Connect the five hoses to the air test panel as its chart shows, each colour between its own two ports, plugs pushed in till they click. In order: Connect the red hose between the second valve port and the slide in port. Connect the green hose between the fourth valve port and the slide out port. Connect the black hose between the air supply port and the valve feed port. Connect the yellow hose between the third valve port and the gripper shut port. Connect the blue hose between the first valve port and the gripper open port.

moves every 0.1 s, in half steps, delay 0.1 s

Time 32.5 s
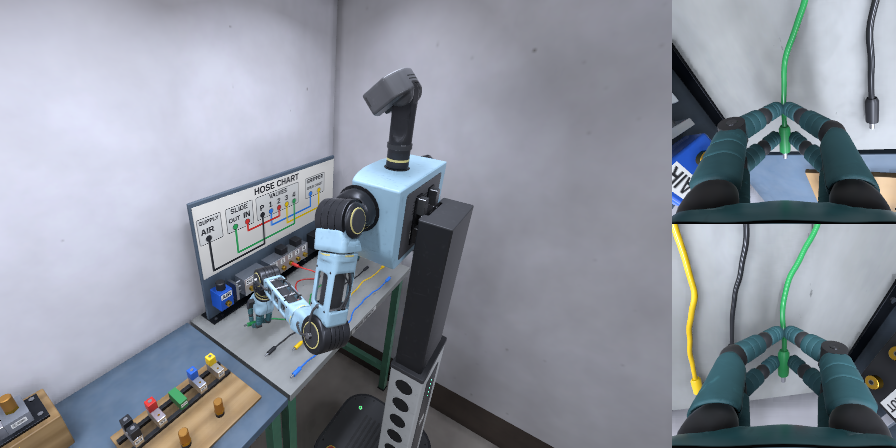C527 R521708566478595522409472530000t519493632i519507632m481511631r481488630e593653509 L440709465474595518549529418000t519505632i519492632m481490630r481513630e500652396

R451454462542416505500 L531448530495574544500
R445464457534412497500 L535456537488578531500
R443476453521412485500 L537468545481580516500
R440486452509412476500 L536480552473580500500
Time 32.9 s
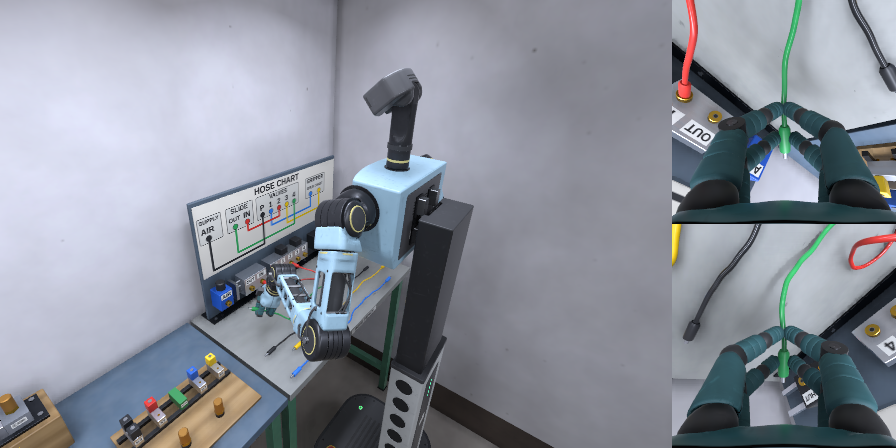C527 R512700560464588529407469480000t519493631i519507632m481511631r481488630e602650513 L445701470462588529506533406000t519505632i519493632m481490630r481513630e500648386

R441494454497414466500 L530490555468578484500
R438498460485416458500 L521498557463574471500
R434502469475420452500e373518595 L504506556461570461500
R429506483470426447500e345510585 L488510558460566456500
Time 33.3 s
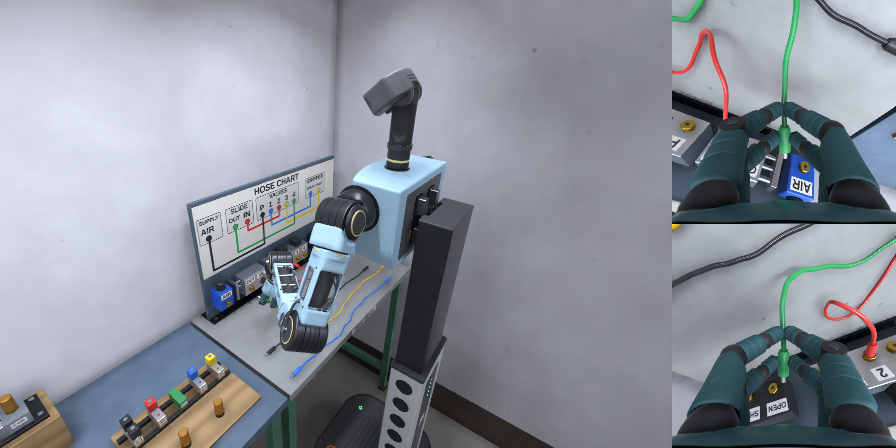C527 R503700552470595513422484440000t519494631i519507632m481511631r481488630e596651527 L449700478480595525468518407000t519505632i519493632m481490630r481513630e487647391

R424510498467436452500 L471512555465556454500
R423512513468448458500 L461512554472546457500
R433508521478464472500 L460506543483530471500
R449502521 L465500534490516484500
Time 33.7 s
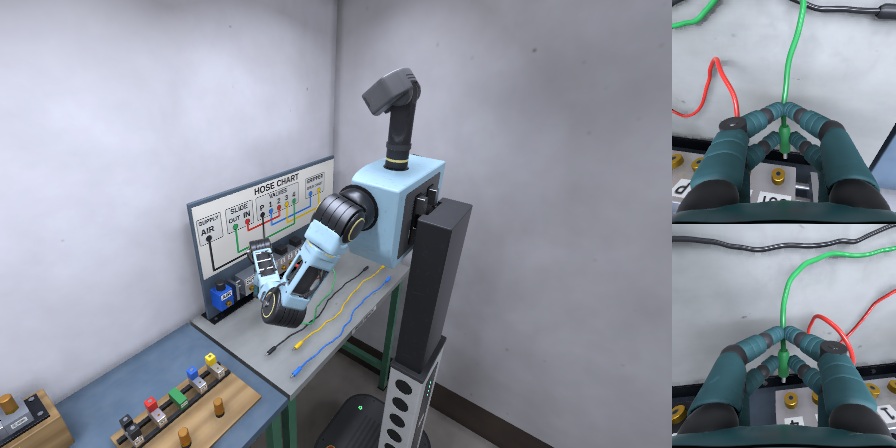C527 R491703552495599491442490419000t519494631i519506632m481511631r481488630e572652539 L445703487509599508445512417000t519505631i519494631m481490630r481513630e473647410

R469498517495492495500 L476498522
R484496510 L488496511
L495498505
R497498503
